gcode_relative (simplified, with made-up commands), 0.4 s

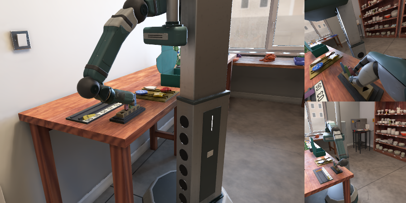R 5 385 69, 70 -45 -56, -59 -80 -11, 3, tips 14 35 124, 15 61 125, 7 44 71. Base. Camera -821 844 384, 77 -56 -32, -60 -80 -3

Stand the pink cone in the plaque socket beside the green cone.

G91 G1 X0.1 Y0.6 Z-4.2 A-0.1 B0.1 C0.3 S0.0
